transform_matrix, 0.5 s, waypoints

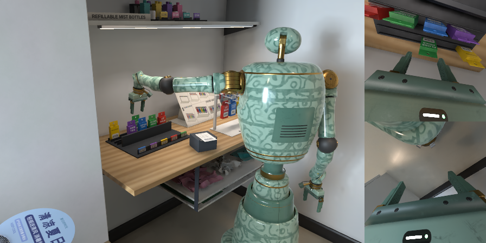R 87 -311 468, 0 0 -100, 98 18 0, 110. L 423 723 974, 12 11 -99, -65 76 0, 66. Base. Camera -1296 612 1500, 94 -9 -33, -10 -100 1
right matrix: -0.181 0.983 -0.001 0.087 0.983 0.181 0.002 -0.311 0.002 -0.001 -1.000 0.468; gripper: 0.110
left matrix: -0.749 -0.650 0.123 0.423 -0.641 0.760 0.109 0.723 -0.165 0.003 -0.986 0.974; gripper: 0.066
base: 0.000 0.000 0.000

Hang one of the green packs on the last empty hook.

right matrix: -0.181 0.984 -0.001 0.087 0.983 0.181 0.003 -0.311 0.003 0.000 -1.000 0.468
left matrix: -0.754 -0.645 0.126 0.421 -0.635 0.764 0.114 0.732 -0.170 0.006 -0.985 0.973
